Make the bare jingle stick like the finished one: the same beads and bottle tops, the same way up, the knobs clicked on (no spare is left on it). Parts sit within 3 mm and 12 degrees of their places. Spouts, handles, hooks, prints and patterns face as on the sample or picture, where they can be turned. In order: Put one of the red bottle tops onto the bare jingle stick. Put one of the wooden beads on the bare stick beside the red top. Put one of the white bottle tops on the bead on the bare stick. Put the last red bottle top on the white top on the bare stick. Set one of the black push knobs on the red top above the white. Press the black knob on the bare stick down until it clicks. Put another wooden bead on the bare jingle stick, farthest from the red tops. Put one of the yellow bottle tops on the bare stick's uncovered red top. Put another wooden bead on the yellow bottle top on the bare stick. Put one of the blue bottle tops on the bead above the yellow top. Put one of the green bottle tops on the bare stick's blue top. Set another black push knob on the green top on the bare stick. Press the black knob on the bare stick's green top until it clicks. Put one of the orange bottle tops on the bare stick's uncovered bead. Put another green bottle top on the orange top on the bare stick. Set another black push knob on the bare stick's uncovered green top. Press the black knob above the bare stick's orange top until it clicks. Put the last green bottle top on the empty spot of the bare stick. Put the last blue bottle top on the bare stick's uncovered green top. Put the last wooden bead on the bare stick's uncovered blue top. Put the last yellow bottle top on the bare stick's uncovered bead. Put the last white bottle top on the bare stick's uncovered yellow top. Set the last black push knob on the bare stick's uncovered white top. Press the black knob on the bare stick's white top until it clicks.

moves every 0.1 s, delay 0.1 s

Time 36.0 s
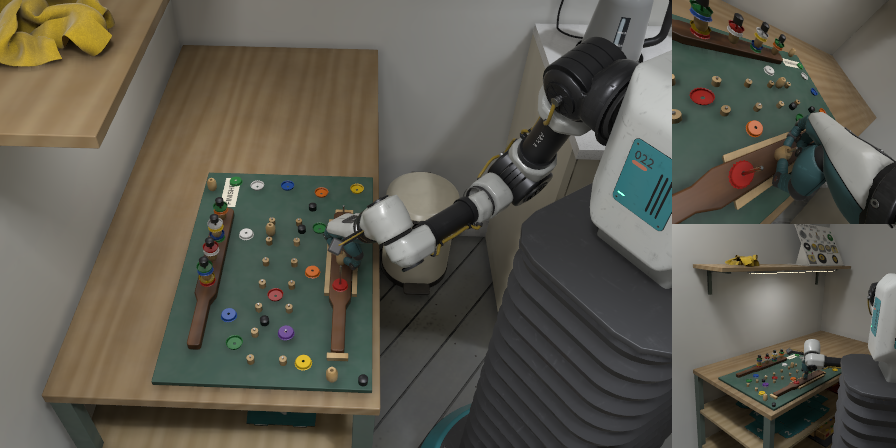C545 R504751474499600500439499579011t516529607i518564608m506545563r490543556l478542551e592708492

Rt499490500i498512499m500498506r500497503l501498505
Ri499507499m500498507r500498506l500499503
Rm500500506r500499504l501499505
Rt501500500m500500505l501499504
Rr500500502
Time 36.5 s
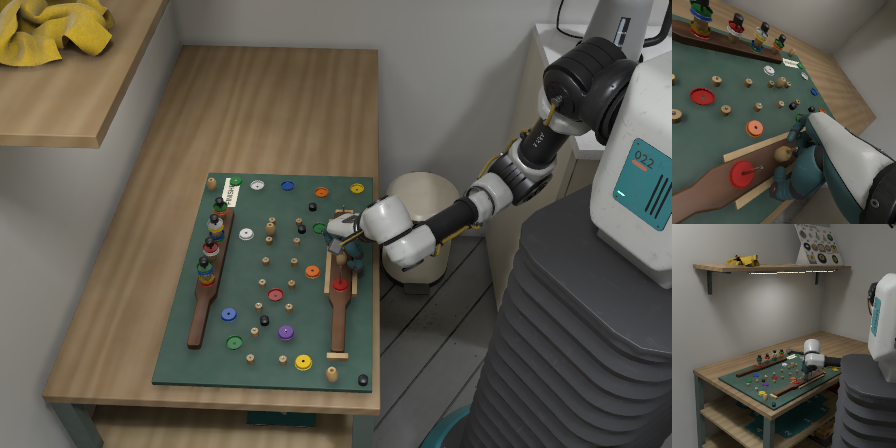C545 R504751474499600500439499579025t516519607i516575607m506543572r490540562l479540557e592708492

R500495499m500500502r500500502l500499502
R500488499r500500502l500500502
R497478501500501500500r500500502
R491470503500503499500r500500502
R478472508500505499500r500500502
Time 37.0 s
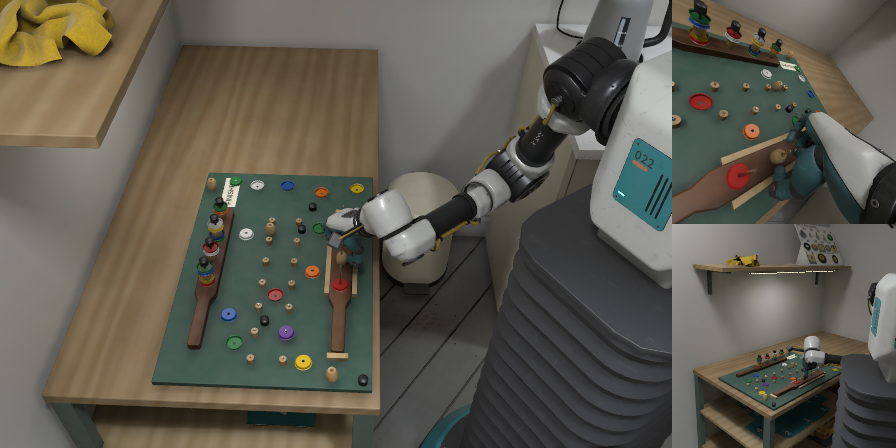C545 R503745475499600500440500580025t517519607i516575607m506543574r490540565l478539560e588707494

R464484514500506499500
R454498520500507500500
R448508523500508500500
R447513524500509500500
R447515524500509500500
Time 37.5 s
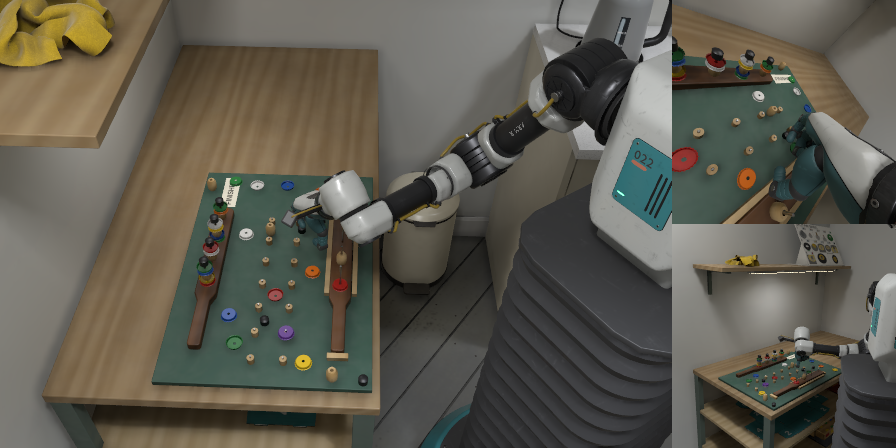C545 R482744484501600500450501587025t517519607i516575607m506543574r490540566l478539560e569702495

R447515523501509501500
R447514523501508501500
R451514521501507501500
R456512519500506500500
R466509515500505501500
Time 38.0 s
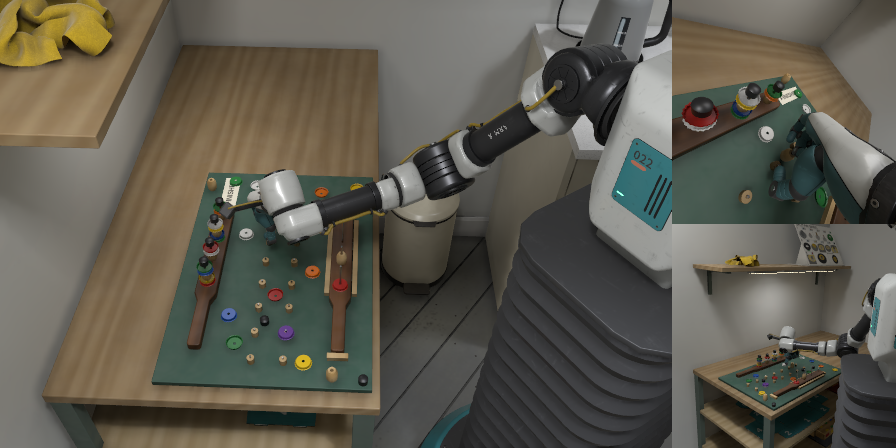C545 R458751495501600500462501593025t517519607i516575607m506543574r490540566l478539560e548698481

R477506509
R489503505501501501500
R496501501
R500498500
hold
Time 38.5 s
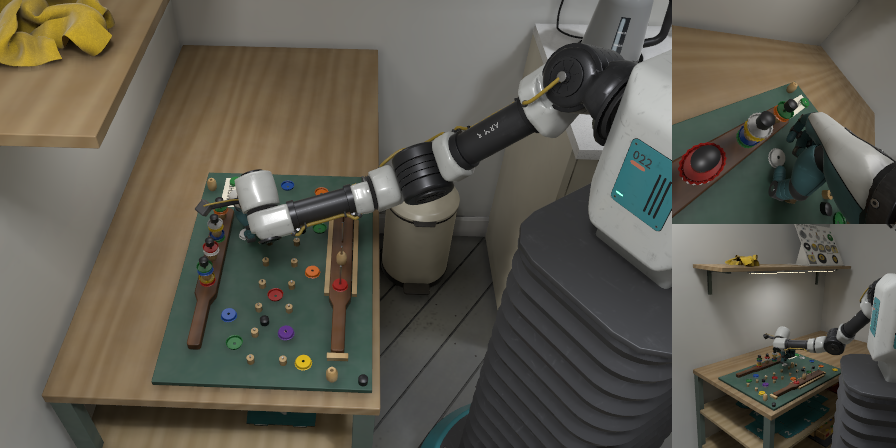C545 R451753498500600500464500593025t517519607i516575607m506543574r490540566l478539560e541694475

hold
hold
hold
R503498500
R503497501
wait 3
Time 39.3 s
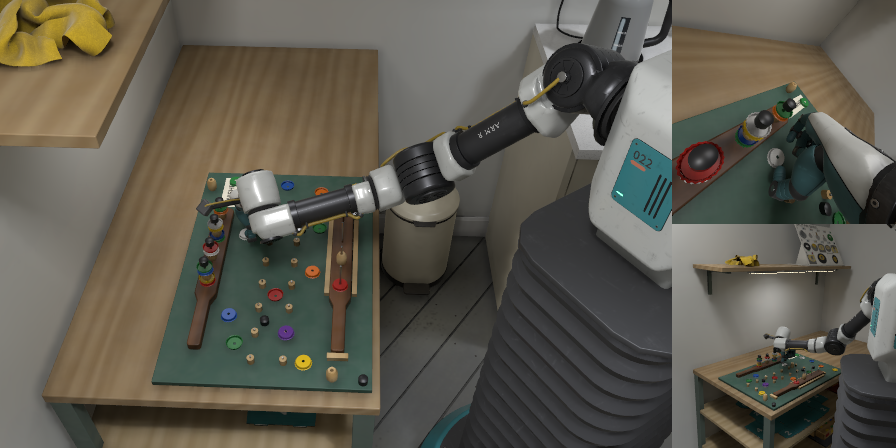C545 R452753498500600500464500593025t517519607i516575607m506543574r490540566l478539560e542694476

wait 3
R501502499
R501507498
R501511498501500500500
R501511499
R501509499
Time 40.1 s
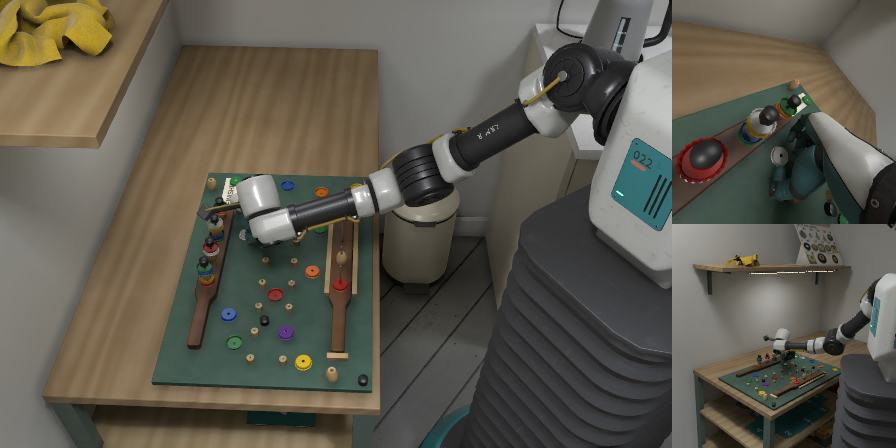C545 R452757498500600501464499593025t517519607i516575607m506543574r490540566l478539560e541694474

R502506499
R502503499
R502501500
hold
Ri500500501
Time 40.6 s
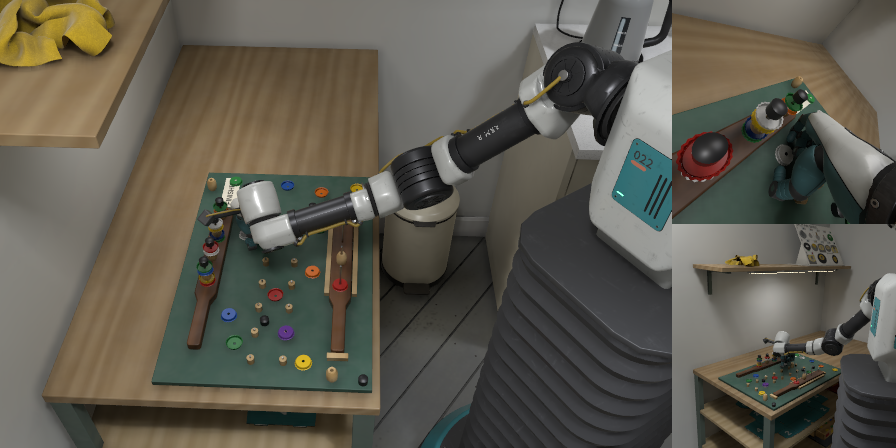C545 R451759498500600501464499593025t517519606i516574607m506543574r490540566l478539560e540694472

hold
hold
Rt500504500i500495501
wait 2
Ri500495500
Rt501502500i501495500
Rt501503500i501495500
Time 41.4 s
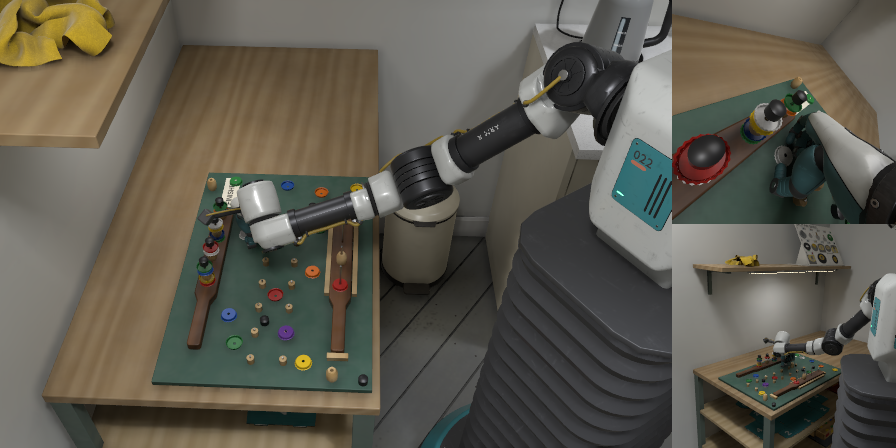C545 R451759498500600501465499593018t517523606i517570608m506543574r490540566l478539560e541694473

Ri501495500
Rt500503500i500495500
Rt500499500i500499500
Rt500502499i500497499m500500498r500501498l501500498
R502498499m500500497r500500497
R502493499t501504499i501496499m500500497r500500497l501500497
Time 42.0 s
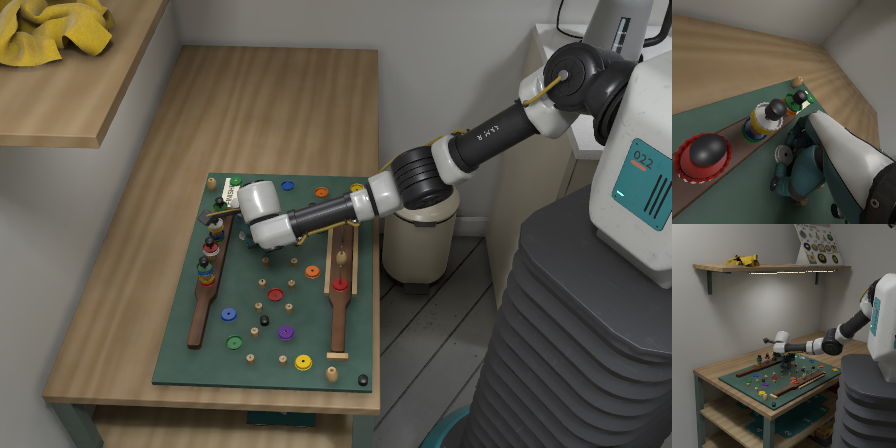C545 R451759498500600501464499593015t517525606i517567608m506544572r490540564l479539558e541694473

R505484497500499500500i501495499m500500497r500500497
R511472494500497500500m500500497r500500497l500500498
R522468488500495500500t500504498m500500497r500500497l500500498
R534471483500494500500
R544478479500493500500m500500497r500501498l500501498
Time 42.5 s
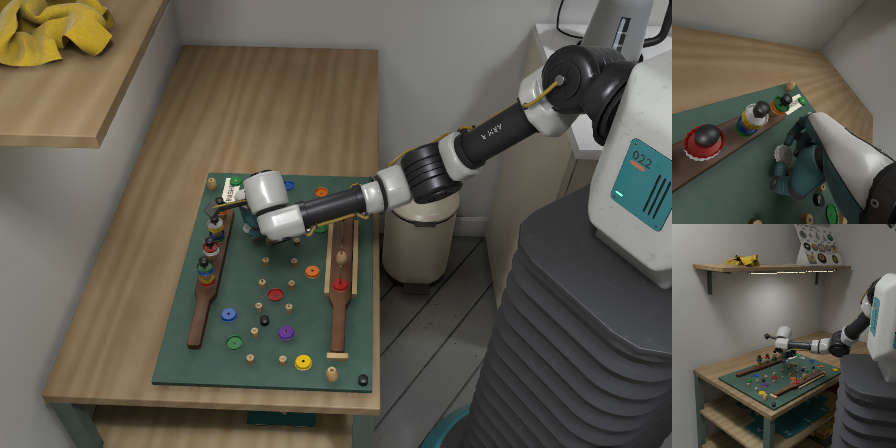C545 R458749494500600501460499591015t518526607i517567608m506544568r490540560l479539555e550698482

R550482475499492500500
R553485474499491500500
R553486473499491499500t499503499m500501498r500501498l500501498
R554486472500491499500
R554486472500492499500
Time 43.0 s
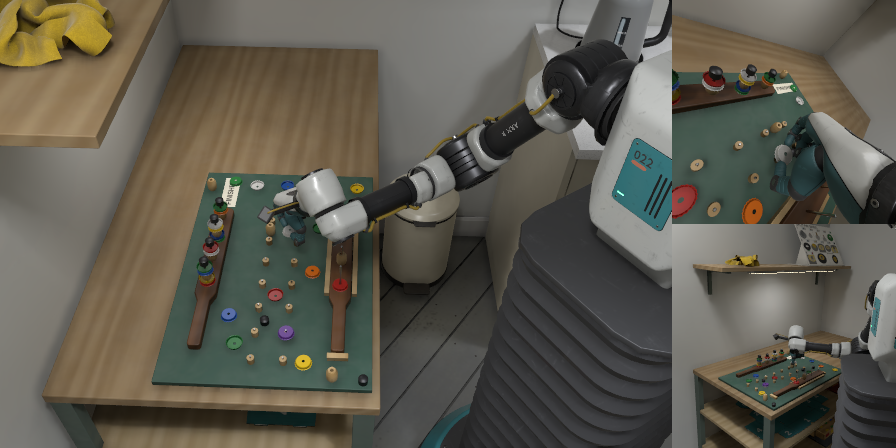C545 R482742483499600501447499585015t517526607i517567608m506544564r490541558l478541552e569702495

R552487473500492499500
R546490476499493499500
R537494480499495500500
R525499486500497500500
R515503491
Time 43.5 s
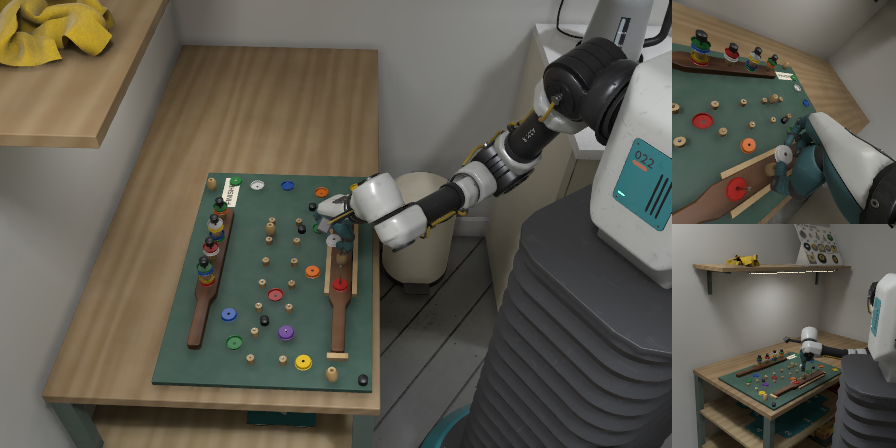C545 R502738473499600500439499579015t517526607i517567608m506545564r490541557l478541552e585707494

R507505495500499499500
R502505498
R500503499
hold
hold
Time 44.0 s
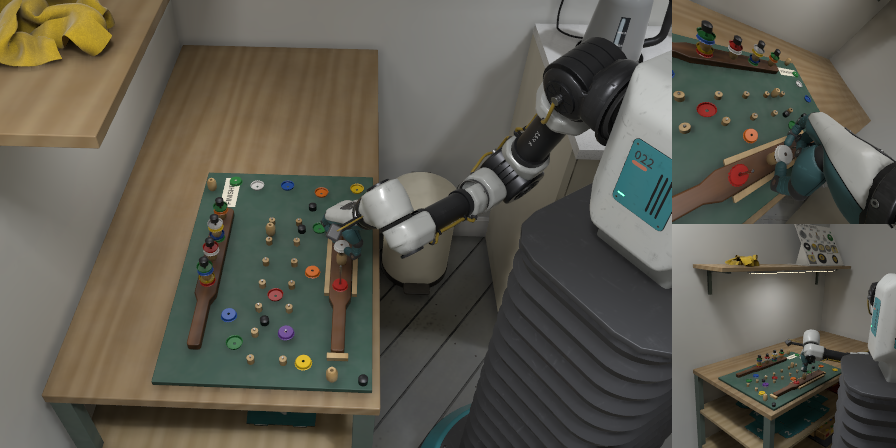C545 R504740472500600500439500579015t517526607i517567608m506545564r490541557l478541552e588708492

hold
hold
hold
R499499498
hold
R499499498
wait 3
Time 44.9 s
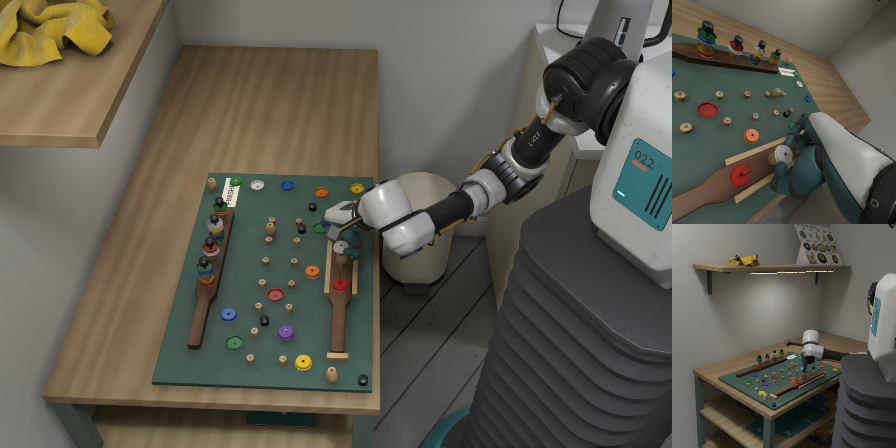C545 R504741472500600500439500579015t517526607i517567608m506545564r490541557l478541552e587708492

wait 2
R500499499i501494497r499501500
R500500500
R500501501
R501501501
R501502501
R501502501
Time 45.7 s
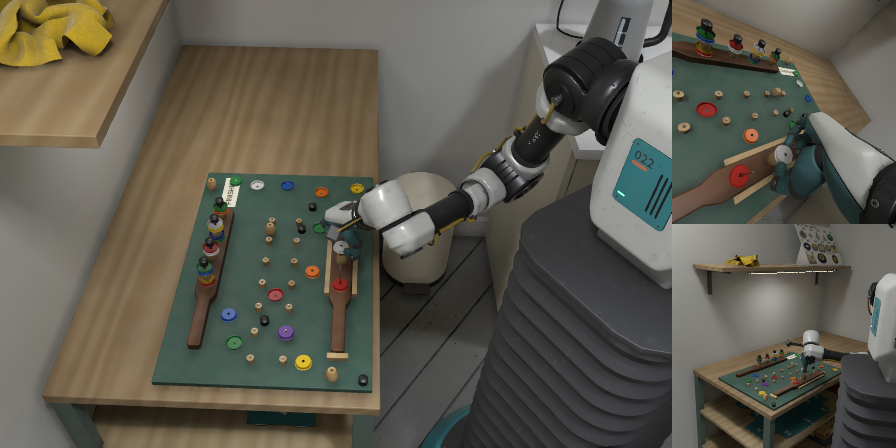C545 R504741472500600500439500579015t517525607i518567608m506545564r490542557l478541552e588708493

R500502502
R500501501
R500501501
R501501500
R501501500
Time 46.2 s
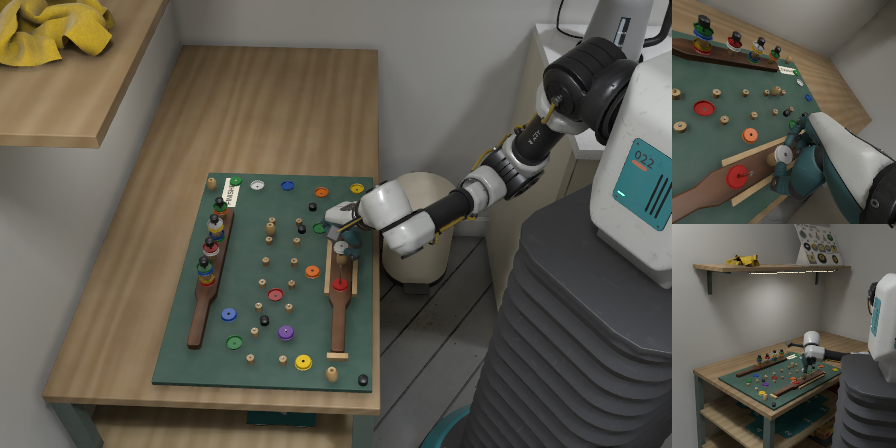C545 R504743473500600500439500579015t517525607i518567608m506545564r490542557l478541552e588707494

R500501499
R500503499
R500505498
R500508498
R500510498
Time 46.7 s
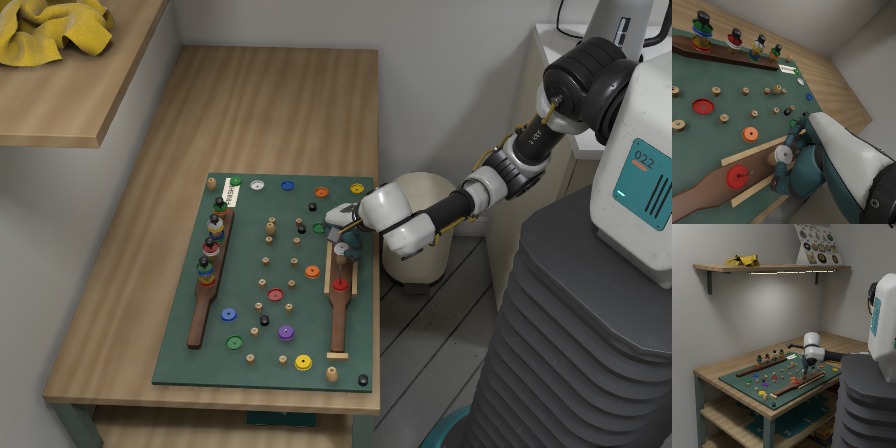C545 R504745474500600500439500579015t517525607i518567608m506545564r490542557l478541552e589707493

R500508499
R500505499
hold
hold
hold
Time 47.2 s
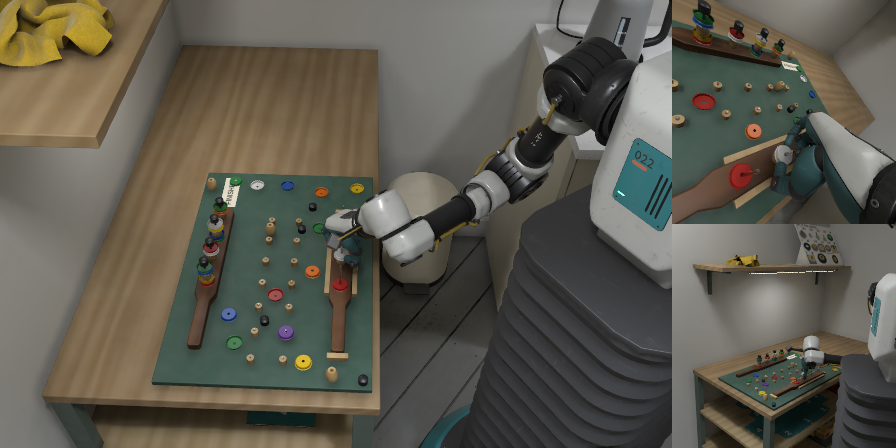C545 R504748474500600500439500579015t517525607i518567608m506545564r490542557l478541552e590708492

Rt500503499i500496499
Rt500501500i500499500
Rt500499500i500501500
Rt500496500i500503500
Rt499494500i499506500
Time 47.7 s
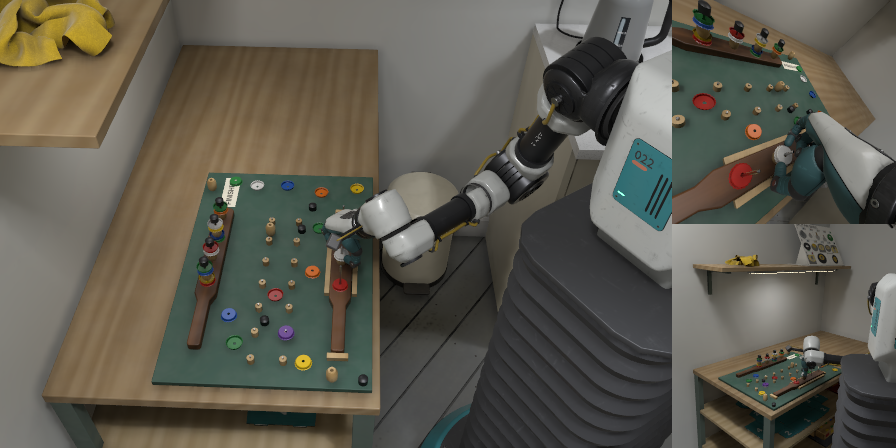C545 R504748473500600500439500579017t517524607i517568608m506545564r490542557l478541552e590708492

Ri499507500m500499505r500499504l500500502
Rt500497499m500500506l500500503
Rt500499499m500500506l501498505
Rm500500505r500500502l501498504
Rm500499504r500500502
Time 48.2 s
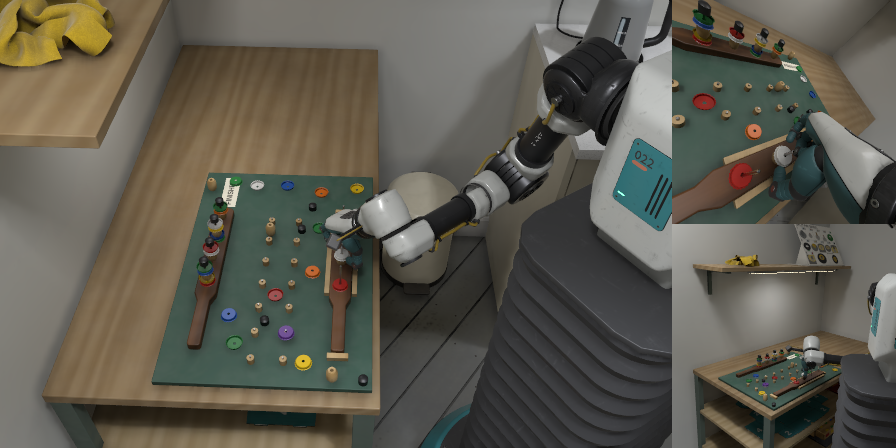C545 R504748474500600500439500579025t516519606i516575608m506544571r490541562l479540557e590708492

R500498499r500500502l500499502
R500493499r500500502l500500502
R498488500500501500500m500500501r500500502
R489487503500503500500
R478491505500507500500r500499501
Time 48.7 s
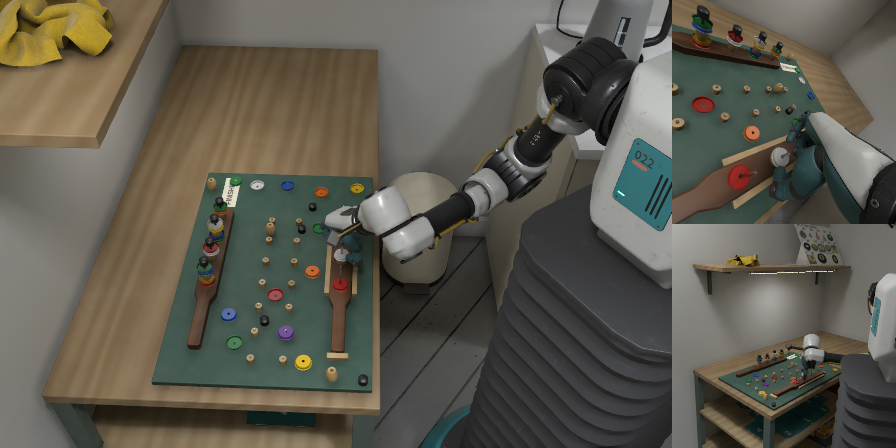C545 R503745474500600500440500580025t516519606i516575608m506543574r490541565l478539559e587707494

R463498506500511500500r500499501
R453503503500515500500
R449508494501517500500
R451512483501519500500
R459514469500519500500
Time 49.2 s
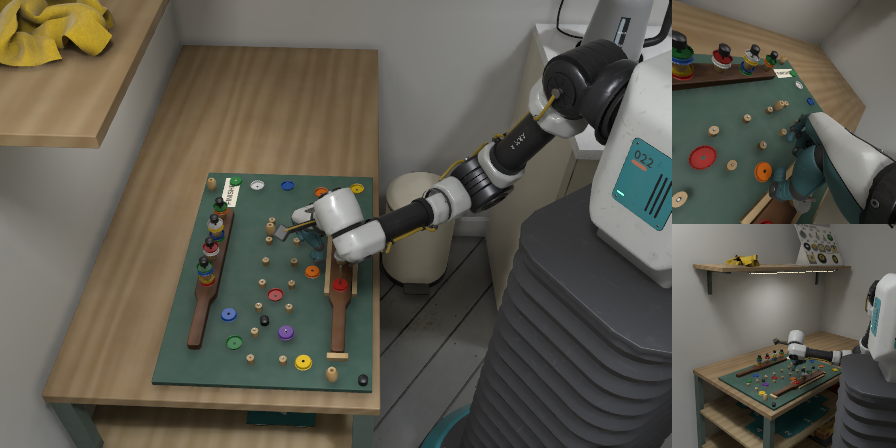C545 R482747474500600500460500592025t516519606i516575608m506543574r490540566l478539559e567708479

R467513461500518501500
R478510459500514501500
R486507464501511501500
R493504473501507500500
R497502482500505500500
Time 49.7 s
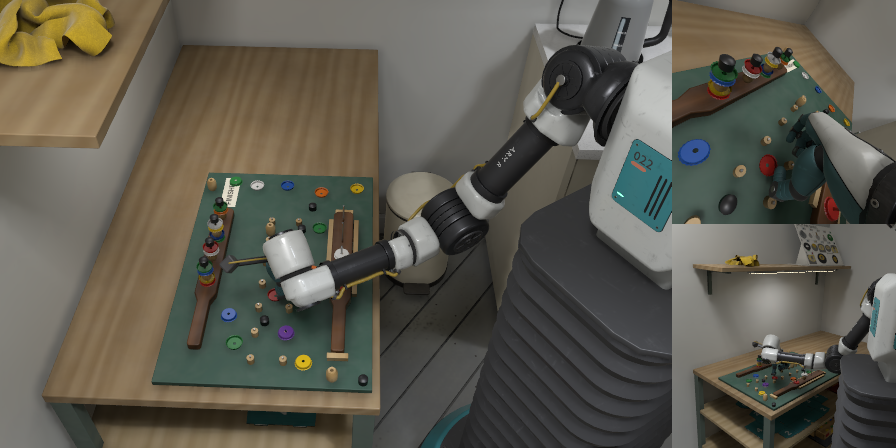C545 R471753457500600500482500598025t516519606i516575608m506543574r490540566l478539559e554705454

R500500491
hold
hold
R501498500
hold
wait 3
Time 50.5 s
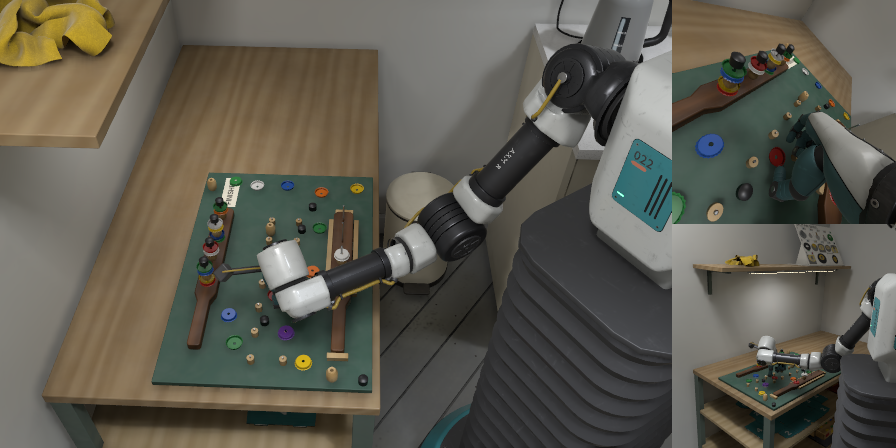C545 R471753455500600500484500599025t516519606i516575608m506543574r490540566l478539559e553704452

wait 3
R502498501
hold
R502498501
hold
hold
R502502500
R502506500
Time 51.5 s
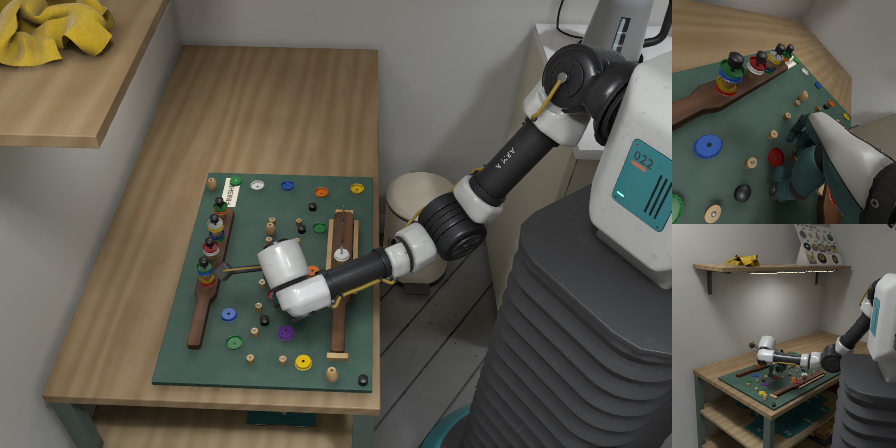C545 R471753455500600500484500599025t516519606i516575608m506543574r490540566l478539559e553705452

R502509500
R501509500
R501507500
R501505500
R501502499
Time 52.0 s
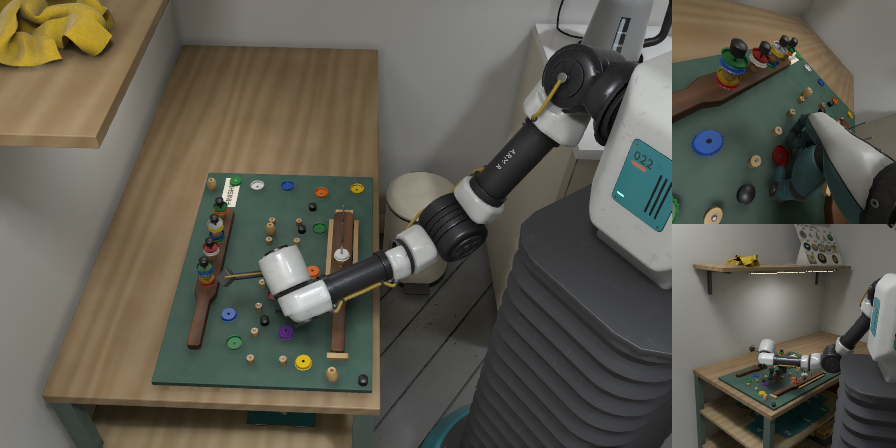C545 R471758456500600500484500599025t516519606i516575608m506543574r490540566l478539559e553705452

hold
R501499499
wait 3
Rt501505500i501494499
hold
Ri501495500
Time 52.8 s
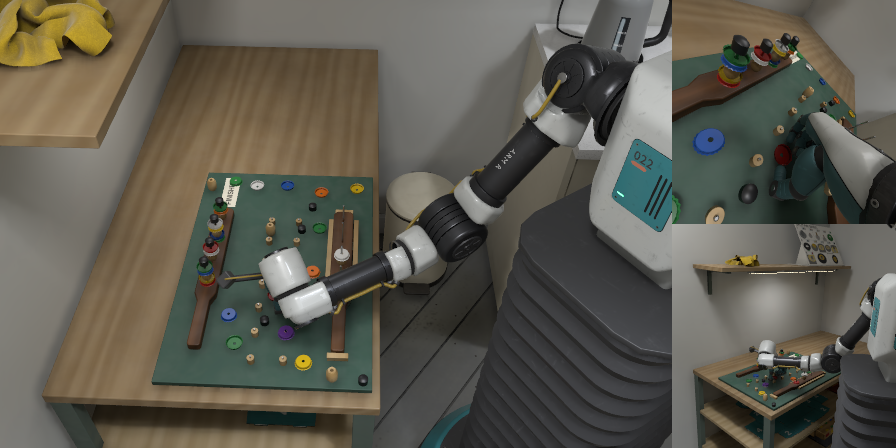C545 R471758455500600500484500599019t517522606i517570607m506543574r490540566l478539559e553705451

Ri500495500
Rt500502500i500495500
Rt500502500i500495500
Rt500499500i500499500
Rt500502499i500498499m500500498r500500499l501500499
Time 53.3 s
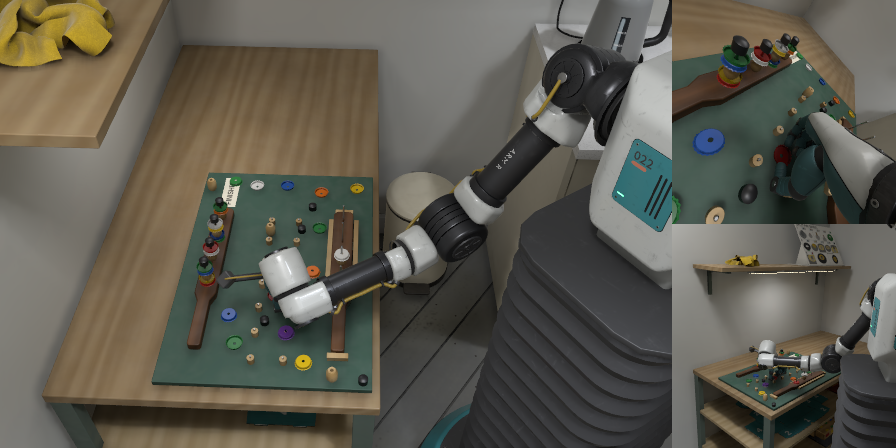C545 R471758455500600500484500599015t517524607i517565608m506543574r490540566l478539559e553705451

Rt500503499i500497498m500500497r500500497l501500497
Rt500504499i500496499m500500497
R502496500t500504499i501495499m500500497r500500497l501500497
R502492501500499500500i501495498m500500497r500500497
R507484504500496500500m500500497l500500498
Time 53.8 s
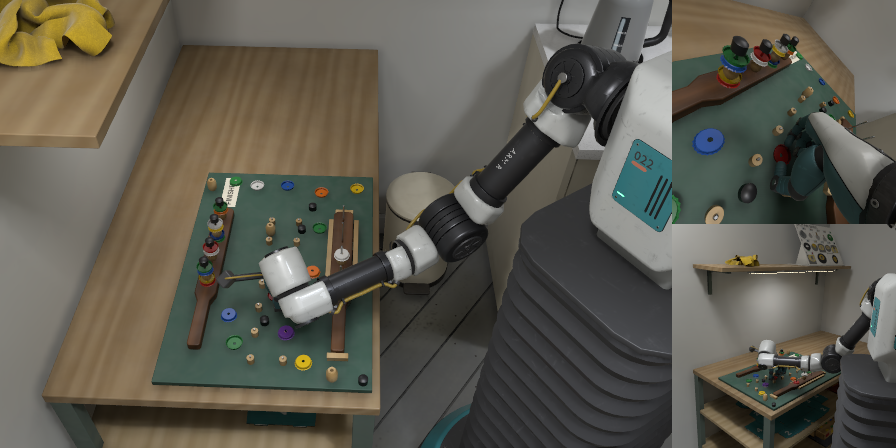C545 R471757456500600500483500599014t517526607i517566608m506543570r490540562l479539556e554705452

R516474508500492501500m500500497r500500497l500500498
R529468514500487500500
R539467519500483500500m500500497r500501498l500501498
R545470523500480500500
R548472524500479500500
